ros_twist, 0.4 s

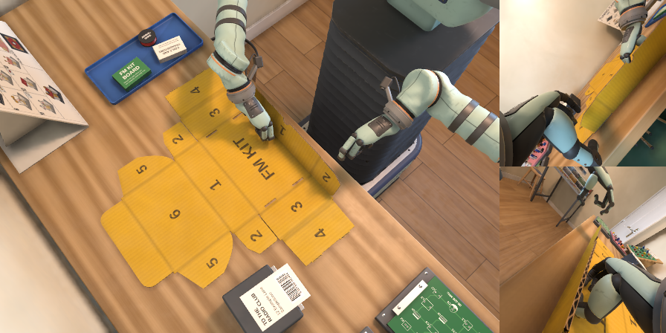R 473 -30 2, 2 7 -100, 11 99 7, 5, tips 15 27 91, 15 52 91, 5 36 63. L 386 167 74, 40 -1 -92, -91 9 -40, 35, tips 12 -7 93, 13 -72 94, 5 -37 62. Base. Camera 816 345 979, -25 -31 -92, -76 65 -1

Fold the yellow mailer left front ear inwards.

right_twist: {linear: {x: -0.014, y: -0.002, z: -0.030}, angular: {x: 0.00, y: 0.00, z: 0.03}}
right_gripper: {position: 0.005}
right_thumb: {thumb_x: 0.000, thumb_y: 0.000, thumb_z: 0.000}
right_index: {index_x: 0.000, index_y: -0.001, index_z: -0.004}
right_middle: {middle_x: 0.000, middle_y: 0.000, middle_z: 0.000}
left_twist: {linear: {x: -0.015, y: 0.010, z: -0.086}, angular: {x: 0.00, y: -0.17, z: -0.01}}
left_gripper: {position: 0.035}
left_thumb: {thumb_x: 0.000, thumb_y: 0.000, thumb_z: 0.000}
left_index: {index_x: 0.000, index_y: 0.000, index_z: 0.000}
left_middle: {middle_x: 0.000, middle_y: 0.000, middle_z: 0.000}
cmd_vel: {linear: {x: 0.000, y: 0.000}, angular: {z: 0.000}}
